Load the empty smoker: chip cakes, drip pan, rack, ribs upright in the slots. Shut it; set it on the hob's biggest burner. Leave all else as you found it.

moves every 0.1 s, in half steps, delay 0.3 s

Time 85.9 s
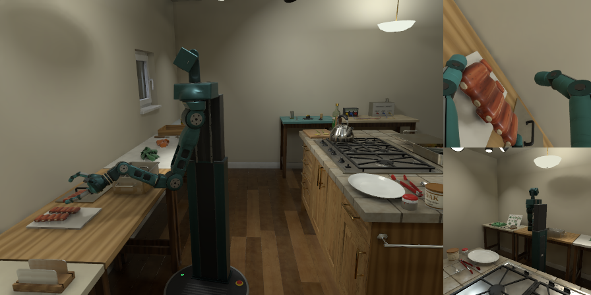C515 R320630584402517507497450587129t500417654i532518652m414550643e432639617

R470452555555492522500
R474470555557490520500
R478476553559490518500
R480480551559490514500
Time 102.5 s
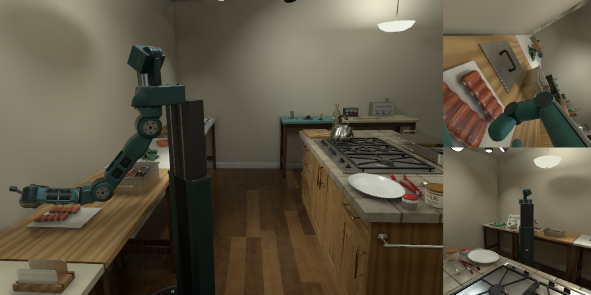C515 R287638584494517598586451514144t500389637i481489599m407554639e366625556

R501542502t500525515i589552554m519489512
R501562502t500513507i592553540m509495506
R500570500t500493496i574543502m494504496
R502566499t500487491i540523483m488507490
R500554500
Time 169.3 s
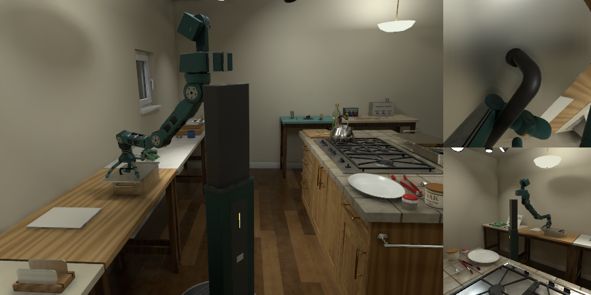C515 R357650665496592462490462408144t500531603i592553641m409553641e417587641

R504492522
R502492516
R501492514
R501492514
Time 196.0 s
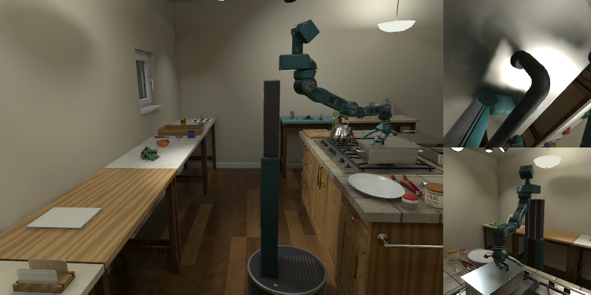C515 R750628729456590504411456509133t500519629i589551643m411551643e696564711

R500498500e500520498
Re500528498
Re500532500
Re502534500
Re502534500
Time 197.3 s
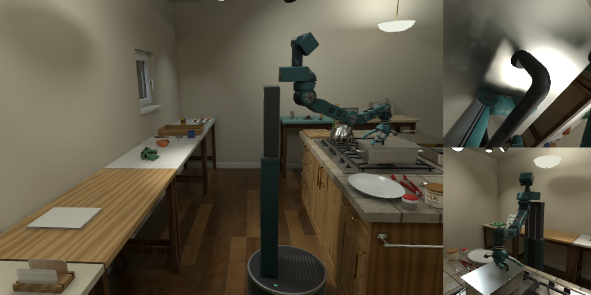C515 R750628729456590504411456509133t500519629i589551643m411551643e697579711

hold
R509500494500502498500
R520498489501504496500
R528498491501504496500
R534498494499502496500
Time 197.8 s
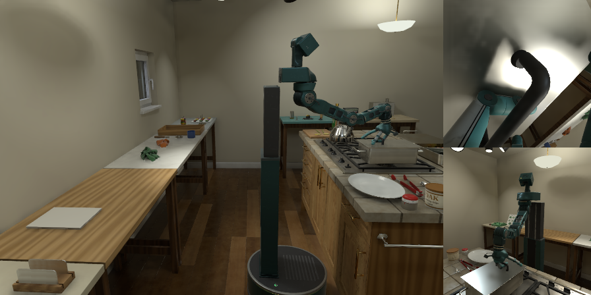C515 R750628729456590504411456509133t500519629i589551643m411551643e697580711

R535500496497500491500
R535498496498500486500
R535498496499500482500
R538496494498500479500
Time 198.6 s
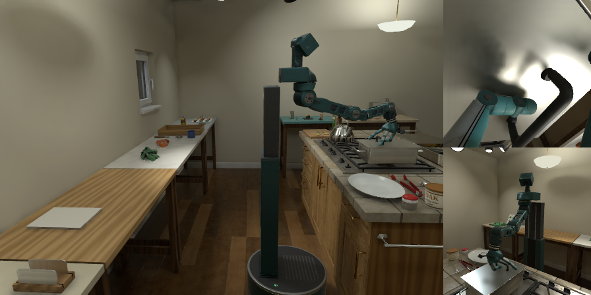C515 R763627726469595504406469511133t500519629i589551643m411551643e701572711

R511480498499500494500
hold
hold
hold
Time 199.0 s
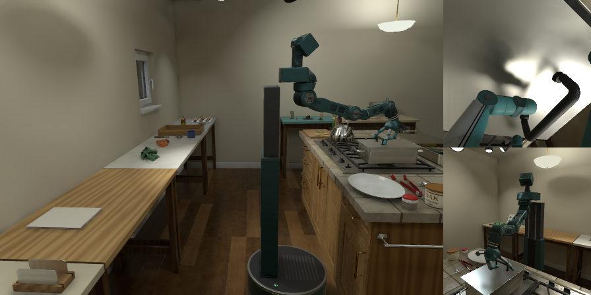C515 R770623726479598503403479512133t500519629i589551643m411551643e701571711

R500480500t500466520i468481509m532481509
R498460502t500422525i473484509m527484509
R486442512500498498500t500414518i484491506m516491505
R469442525501494496500t500433503i505503502m495503501
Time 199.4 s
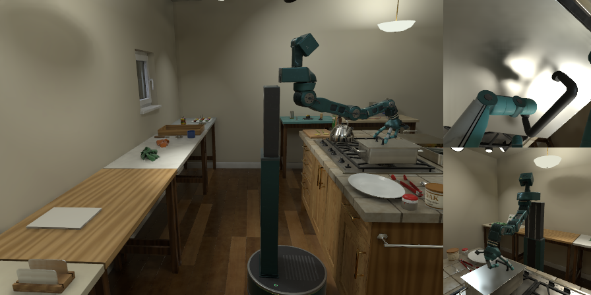C515 R770622725481598502403480512133t500519629i589551643m411551643e701571711

R446456543501488494500t500465497i509505501m491505501
R427476556503482492500
R417488565504480491500m498501500
R417488567504480491500
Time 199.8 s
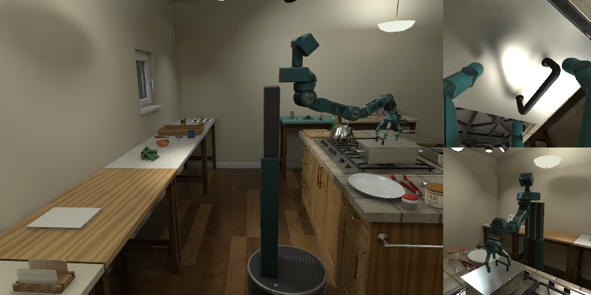C515 R768612728482598502402482510133t500430654i567539652m433538652e700573712

R419488567501480492500
R419488565501482492500
R419488565503482492500
R422488563503480492500
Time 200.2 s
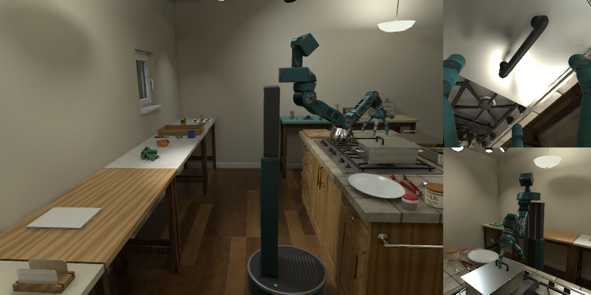C515 R752608740490599503401490497148t500416652i573542653m428542653e691587718

R427488558501482492500
R434490551501484494500
R450492540503488496500
R467494529502492498500
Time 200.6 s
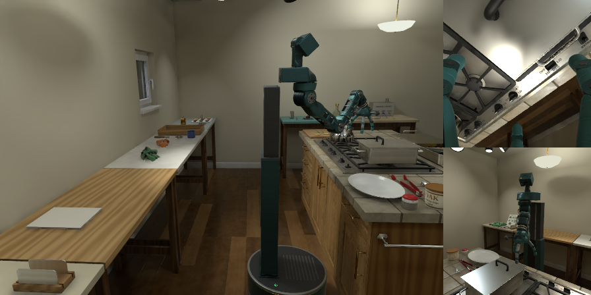C515 R736605754496600503402497483148t500416652i573542653m427542652e682595726

R483498513
hold
R502500500500500500500
hold
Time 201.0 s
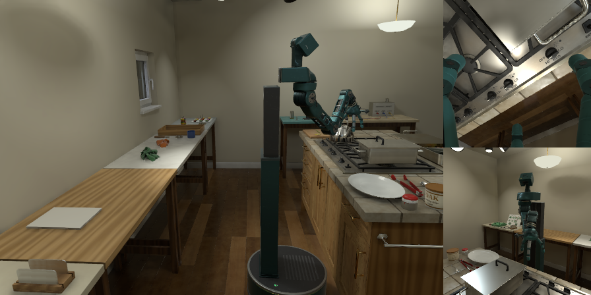C515 R725603762500600504403501474148t500416652i573542653m427542652e675598731

hold
hold
hold
R500500498
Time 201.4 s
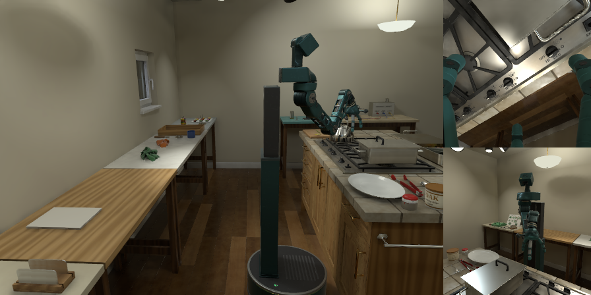C515 R724603763500600504404501474148t500416652i573542653m427542652e675598732

hold
hold
hold
hold
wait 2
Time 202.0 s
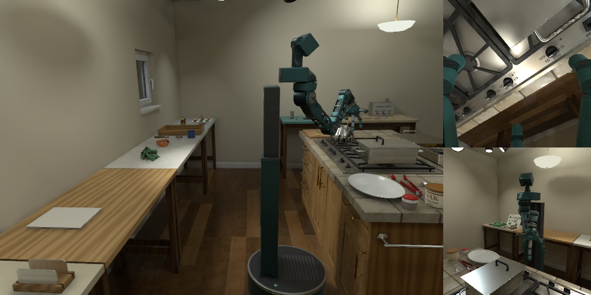C515 R725603763500600504404501474148t500416652i573542653m427542652e675598732

hold
hold
hold
hold
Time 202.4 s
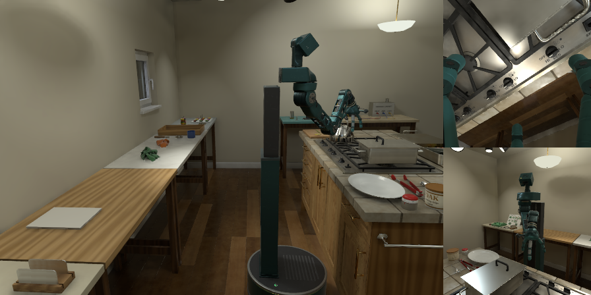C515 R724603763500600504404501474148t500416652i573542653m427542652e675598732

hold
hold
hold
hold
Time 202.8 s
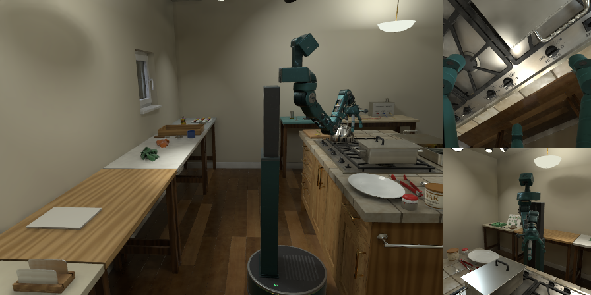C515 R724603763500600504404501474148t500416652i573542653m427542652e675598732

done
